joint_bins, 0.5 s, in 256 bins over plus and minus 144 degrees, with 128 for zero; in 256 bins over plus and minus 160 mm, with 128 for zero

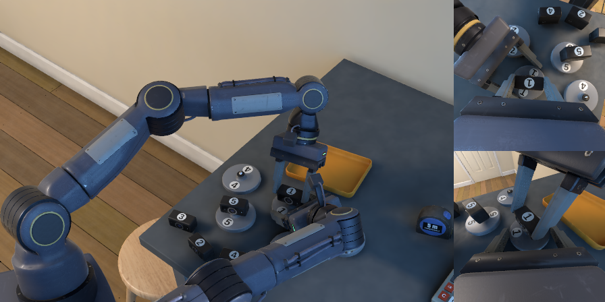R joints -22 95 -4 19 46 74 81, 586 246 888, -25 82 -52, 96 30 0, 89. L joints 27 70 55 40 -46 104 -122, 583 256 925, -33 -38 -87, -76 65 0, 59. Torso joints 524. Camera 356 -824 2162, 7 71 -70, 97 -20 -11

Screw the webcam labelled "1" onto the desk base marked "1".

128 128 128 128 128 128 128 168 128 128 128 128 128 128 127 172 128
